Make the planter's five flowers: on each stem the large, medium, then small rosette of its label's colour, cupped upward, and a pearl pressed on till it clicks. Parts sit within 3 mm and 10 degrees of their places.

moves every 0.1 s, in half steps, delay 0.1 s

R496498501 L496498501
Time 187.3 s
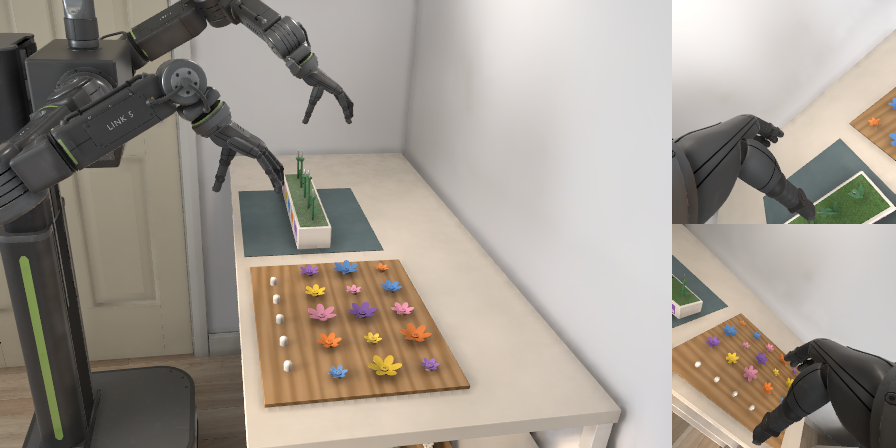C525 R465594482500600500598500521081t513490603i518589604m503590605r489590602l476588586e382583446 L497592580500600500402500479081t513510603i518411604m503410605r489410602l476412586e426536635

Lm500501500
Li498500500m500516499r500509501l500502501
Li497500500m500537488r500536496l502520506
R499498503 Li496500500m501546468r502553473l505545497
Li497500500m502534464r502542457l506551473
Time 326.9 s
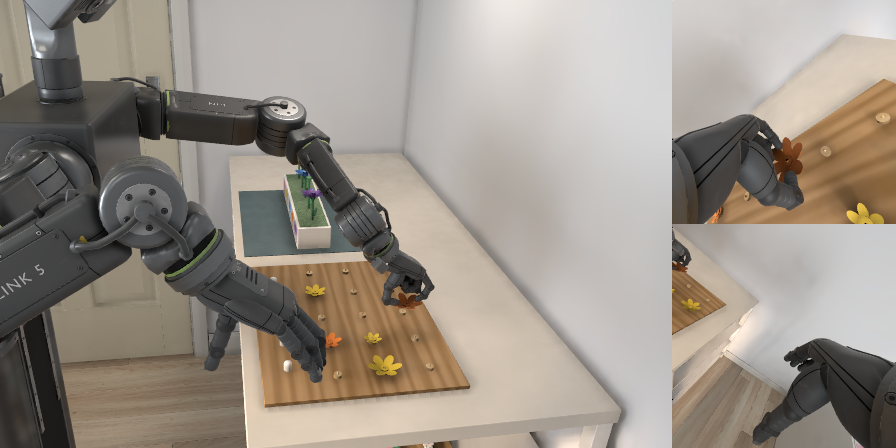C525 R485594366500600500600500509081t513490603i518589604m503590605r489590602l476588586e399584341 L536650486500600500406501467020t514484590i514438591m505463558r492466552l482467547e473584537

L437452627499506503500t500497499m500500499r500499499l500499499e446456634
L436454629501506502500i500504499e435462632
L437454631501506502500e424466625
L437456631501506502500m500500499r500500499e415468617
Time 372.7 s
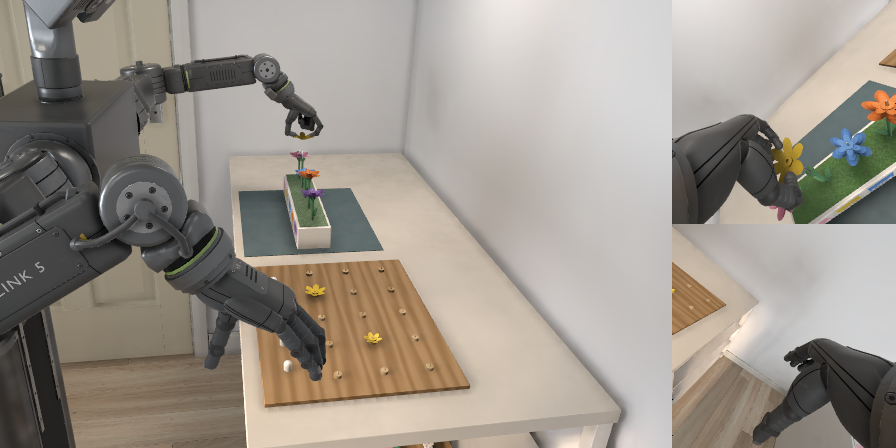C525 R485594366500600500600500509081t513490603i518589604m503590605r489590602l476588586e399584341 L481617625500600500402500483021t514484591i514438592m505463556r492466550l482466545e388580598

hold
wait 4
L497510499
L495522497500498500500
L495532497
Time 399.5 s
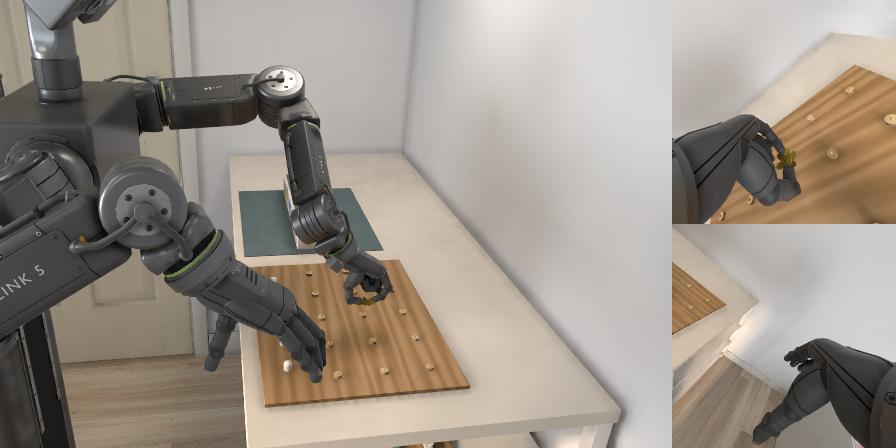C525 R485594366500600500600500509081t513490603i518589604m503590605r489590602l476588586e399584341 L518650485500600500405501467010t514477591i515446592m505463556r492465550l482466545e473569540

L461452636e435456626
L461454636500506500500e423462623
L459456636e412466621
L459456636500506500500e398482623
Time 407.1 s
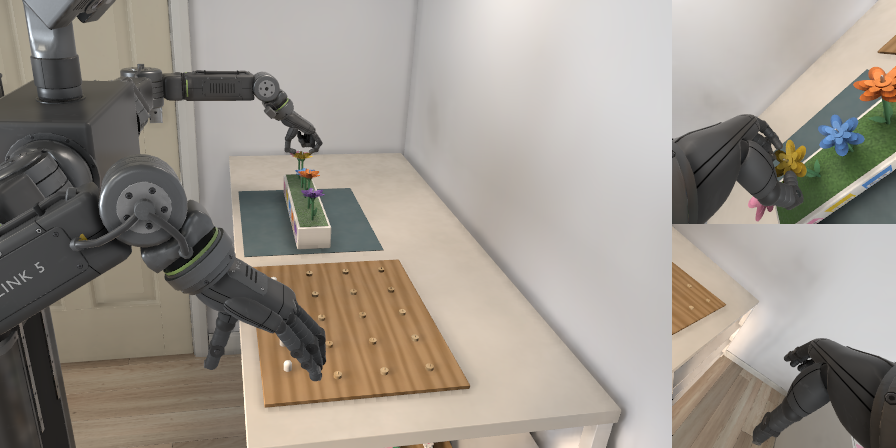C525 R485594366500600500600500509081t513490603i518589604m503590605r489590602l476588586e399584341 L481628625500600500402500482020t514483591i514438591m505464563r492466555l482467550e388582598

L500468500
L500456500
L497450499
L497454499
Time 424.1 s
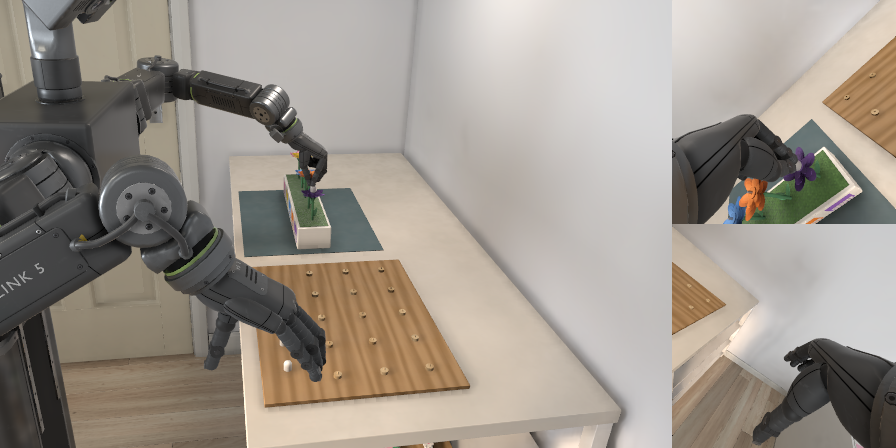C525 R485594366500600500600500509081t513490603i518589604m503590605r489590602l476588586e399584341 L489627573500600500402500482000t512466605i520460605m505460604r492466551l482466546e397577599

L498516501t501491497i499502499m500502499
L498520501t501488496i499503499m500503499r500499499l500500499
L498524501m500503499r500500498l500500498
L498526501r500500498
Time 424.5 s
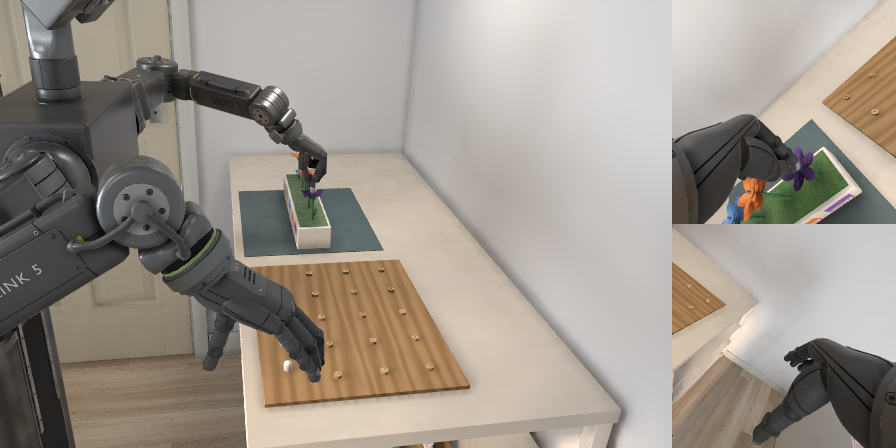C525 R484594366500600500600500509081t513490603i518589604m503590605r489590602l476588586e399584341 L489627573501600500402501482000t512466605i520460605m505462603r492465550l482466545e397577599

L499526503t501491497m500502501r499499498
L499526504t501492497m500501501
Lr500500501l500500501
hold
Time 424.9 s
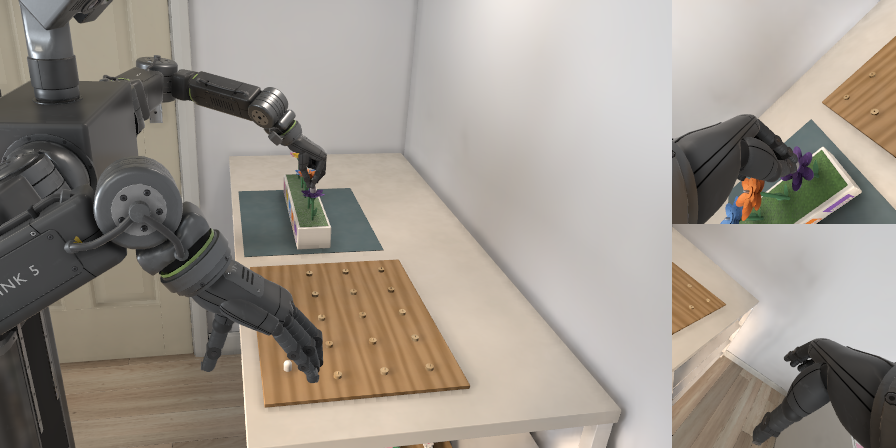C525 R484594365500600500600500509081t513490603i518589604m503590605r489590602l476588586e399584341 L489628572502600501402502482000t513467605i520461605m505464602r491464548l482466544e397577599

L499520504
L497512503
L499504503
L499496503
L499492503
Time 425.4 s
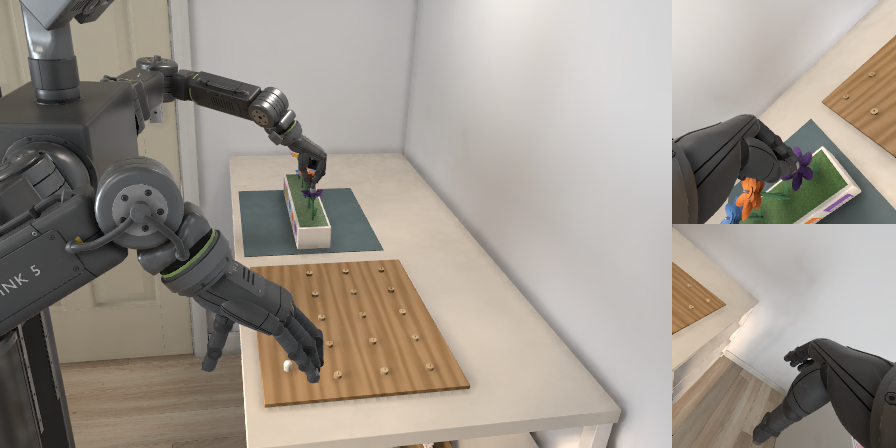C525 R484594366500600500600500509081t513490603i518589604m503590605r489590602l476588586e399584341 L489627572501600500402501482000t513467605i520460605m505464603r492465550l482466545e397577599

L499490503
hold
Lt500493497i499502499m500500499l501500501
Lt500492497
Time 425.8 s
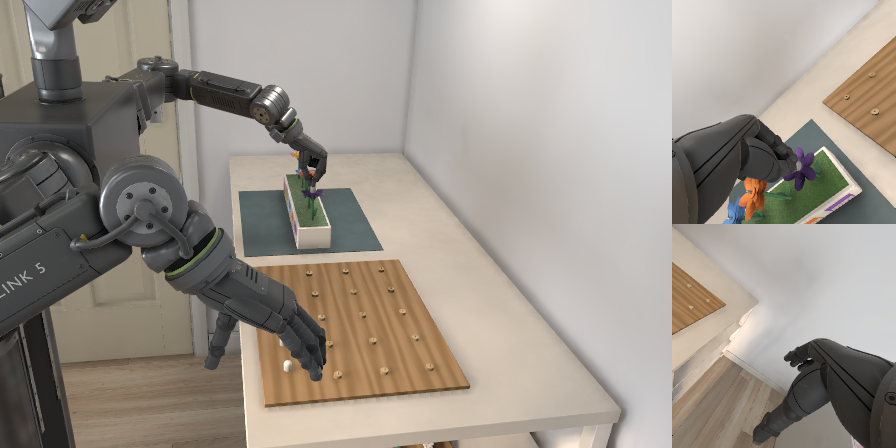C525 R485594366500600500600500509081t513490603i518589604m503590605r489590602l476588586e399584341 L489626573500600500402500482000t513466604i520460605m505462604r492465550l482466545e397577599

Lt501490497i499503499m500502499l501500500
Lt501488495i499504498m499503498r500500499l500500499
Lr500499498l500500498
Lt501490497i499503499m500501499r500500499l500500499
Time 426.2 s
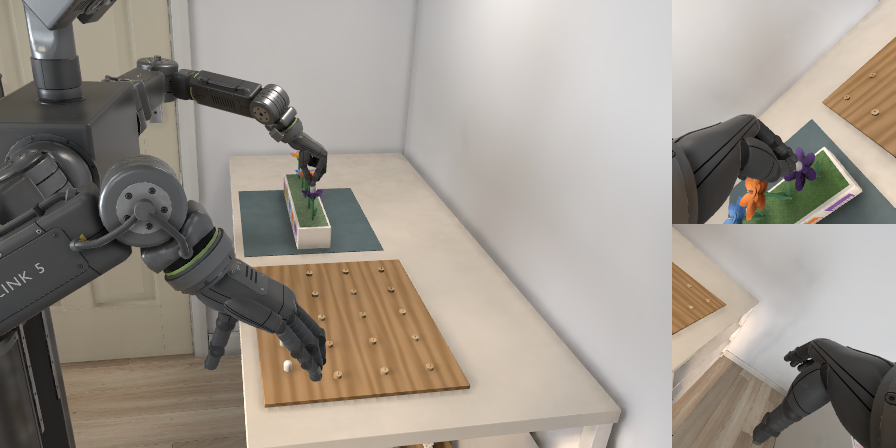C525 R485594366500600500600500509081t513490603i518589604m503590605r489590602l476588586e399584341 L489626573500600500402500482000t513465604i520460605m505461604r492465550l482466545e397577599

Lt500500499i499496500m501494500r500500502l500500501
Lt500510501i500489501m501487502r500502503l500501505
Lt499513501i500486500m500486501r500501506
hold
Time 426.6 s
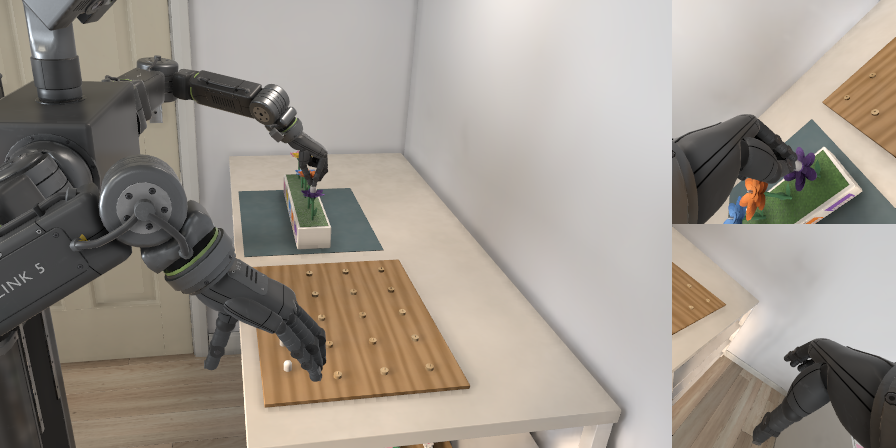C525 R485594366500600500600500509081t513490603i518589604m503590605r489590602l476588586e399584341 L489626573500600500402500482000t513466604i520456606m505455604r492465551l482466546e397577599

Li500494499m500495500
Ll500500501
hold
hold
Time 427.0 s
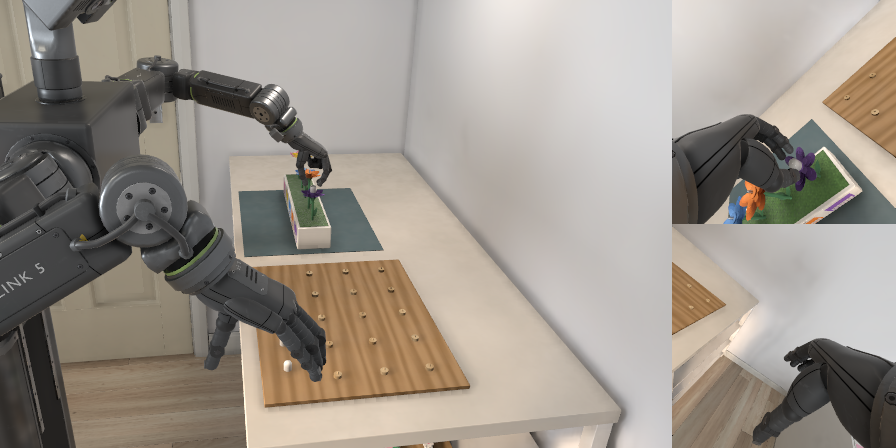C525 R485594366500600500600500509081t513490603i518589604m503590605r489590602l476588586e399584341 L489626573500600500402500482020t512477605i520445605m505444605r492466555l482467550e397577599

hold
L498502501
L498506501
L498510501
L498512501
L498514501
L498512501
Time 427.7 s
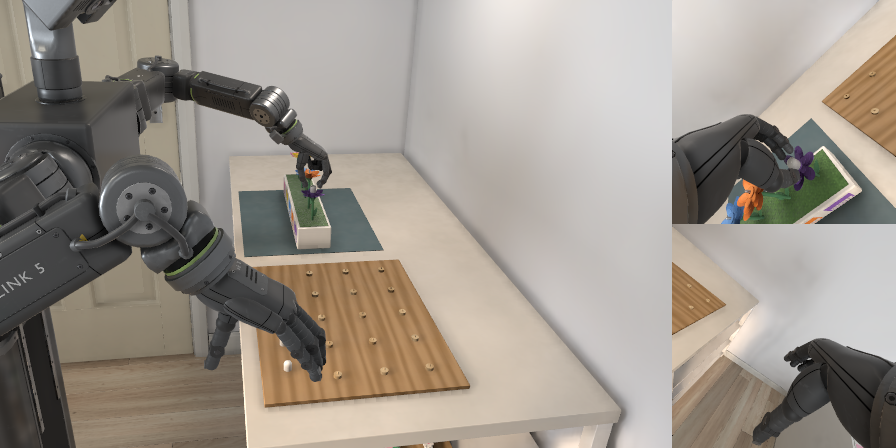C525 R485594366500600500600500509081t513490603i518589604m503590605r489590602l476588586e399584341 L489628573500600500402500482020t512477605i520445605m505444605r492466555l482467550e397577599

L498508501
L498504501
hold
hold
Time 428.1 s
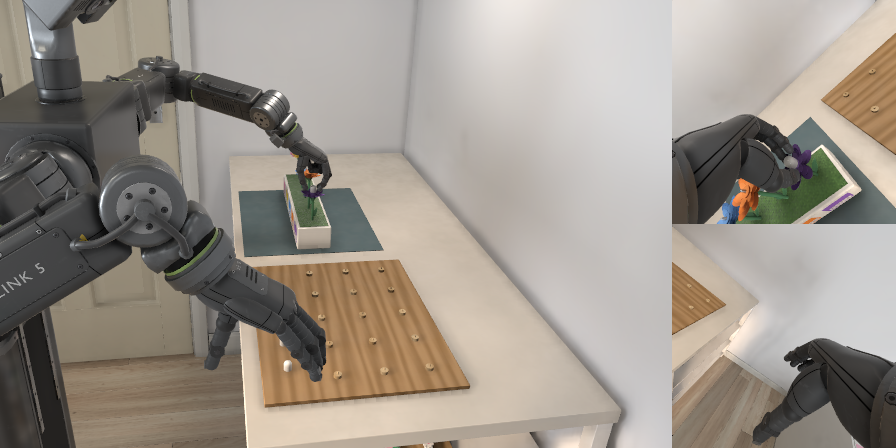C525 R485594366500600500600500509081t513490603i518589604m503590605r489590602l476588586e399584341 L489629573500600500402500482020t512477605i520445605m505444605r492466555l482467550e397577599

hold
Lt500494500i500504500m500505500
hold
Lt500494500i500504500m500505500
Lt500496500i500505500m500505500
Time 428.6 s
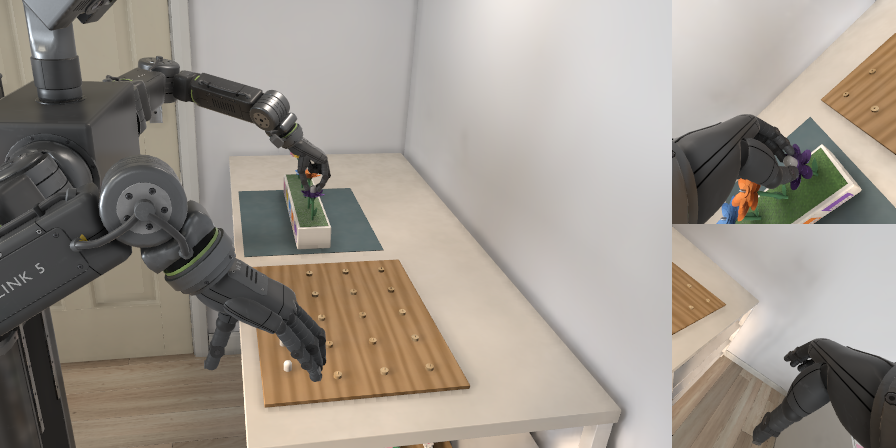C525 R485594366500600500600500509081t513490603i518589604m503590605r489590602l476588586e399584341 L489629573500600500402500482011t512472605i520448605m505449605r492466555l482467550e397577599

Lt500498499i499500500m500501500
Lt501497499r500500499l501500499
L497498499
L497496499
L497494499t500498499i500501500m500501499r500500499l500500499
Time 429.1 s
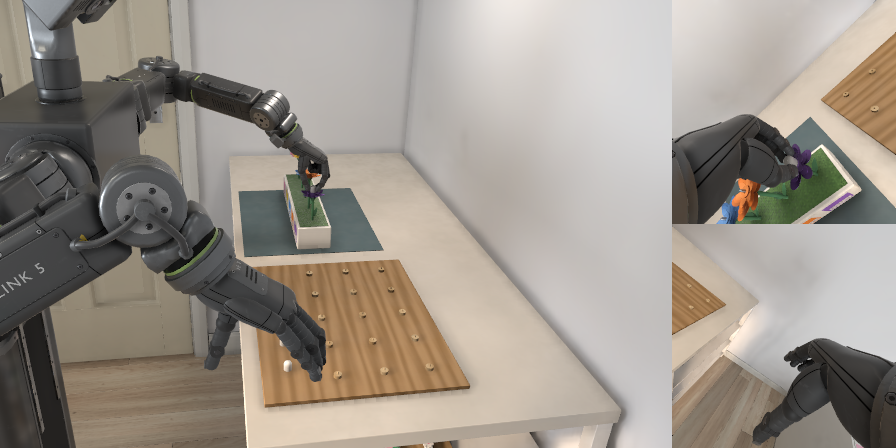C525 R485594366500600500600500509081t513490603i518589604m503590605r489590602l476588586e399584341 L489629573500600500402500482010t513471605i519448605m506449606r492466554l482467549e397577599

L498494501
L498494501
hold
hold
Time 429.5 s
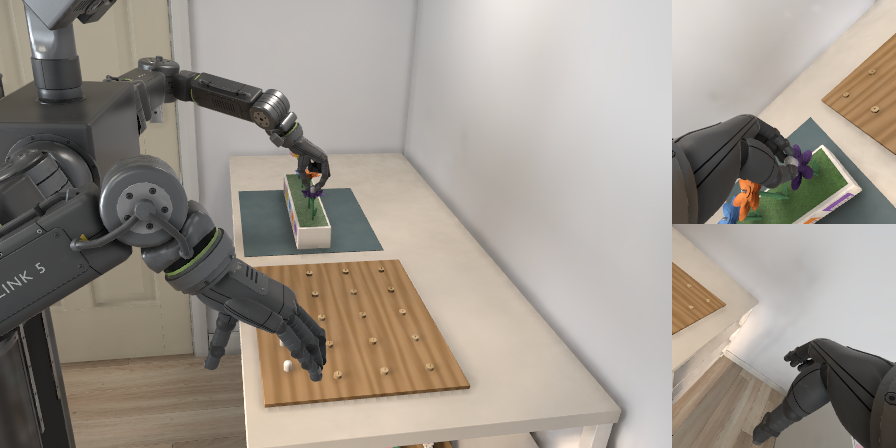C525 R485594366500600500600500509081t513490603i518589604m503590605r489590602l476588586e399584341 L489629573500600500402500482010t513471604i519449605m506449605r492466554l482467548e397577599

hold
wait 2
L497492497t500499500
L496486495t500499500i500499500m500499500
L494474483500502500500t500501500
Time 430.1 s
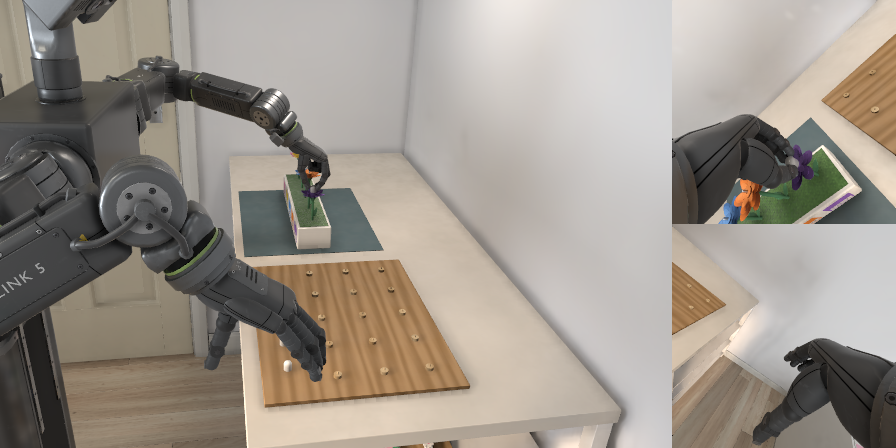C525 R485594366500600500600500509081t513490603i518589604m503590605r489590602l476588586e399584341 L489628573500600500402500482010t513471604i519449605m506449605r492466554l482467548e397577599

L492468469500504500500t500502500i500498500m500498500
L488470445500510500500t500507500i500495500m500494500r500500501l500500501
L485478425500518500500t500507500i500495500
L479494408500528500500r500500501l500500501
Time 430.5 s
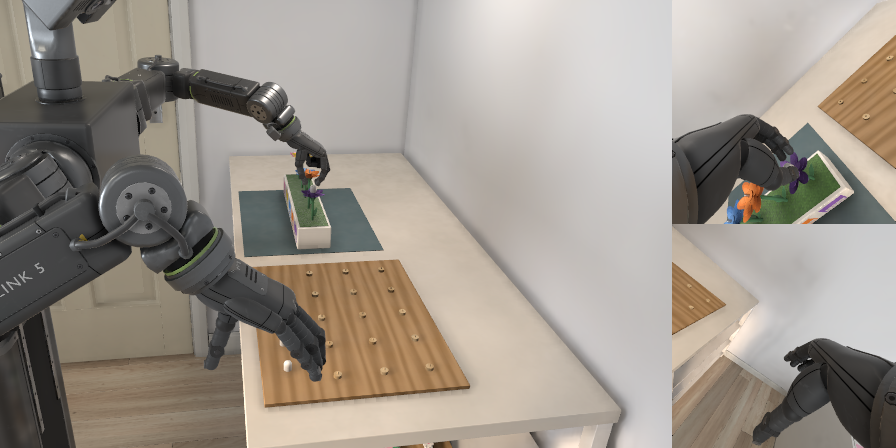C525 R485594366500600500600500509081t513490603i518589604m503590605r489590602l476588586e399584341 L488624568500600500401500485018t512475604i519445605m506445605r492466554l482467549e397577599

L479508400500536500500r500500501l500500501
L478522398498542501500
L479530400498546501500
L477538402498548501500
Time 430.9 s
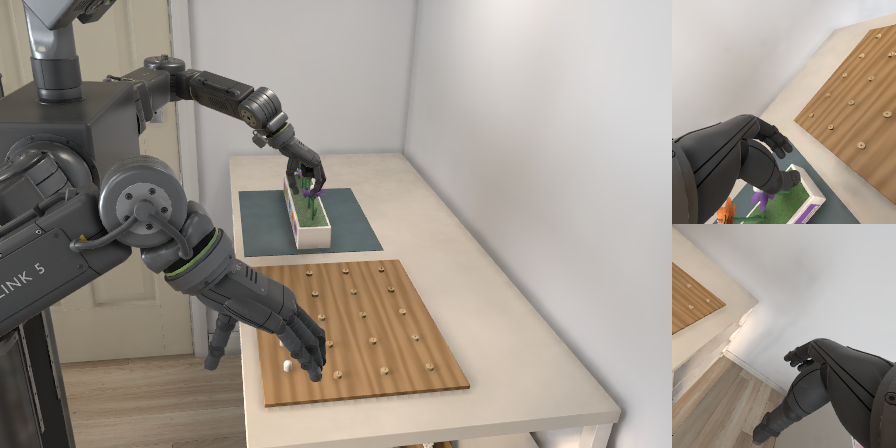C525 R485594366500600500600500509081t513490603i518589604m503590605r489590602l476588586e399584341 L485625552500600500400500504023t512479604i519443605m506443605r492466555l482467550e401576598

L478542404500548500500
L478544404500548500500e553500495
L478544404500548500500e561500494
L478544404498548501500e566500488
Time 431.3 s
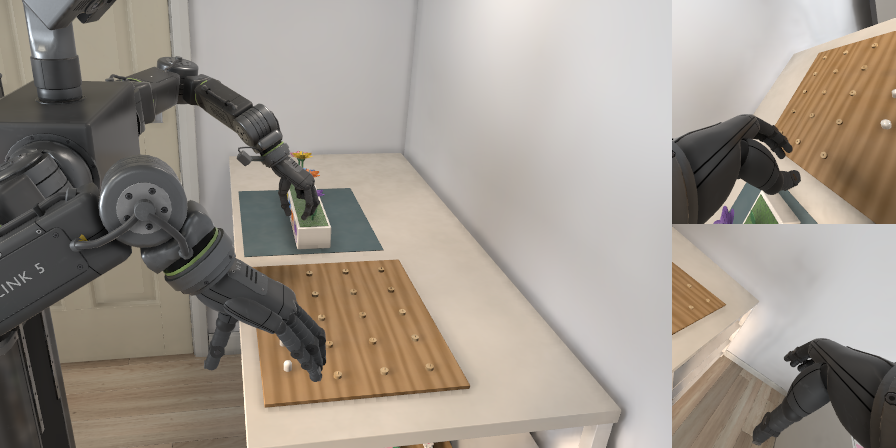C525 R485594366500600500600500509081t513490603i518589604m503590605r489590602l476588586e399584341 L482632536500600501405500530023t512479604i519443605m506442605r492466555l482467550e408577598

L478546404498548501500
L478546404498548501500
L478548404498546501500
L478548404498540501500
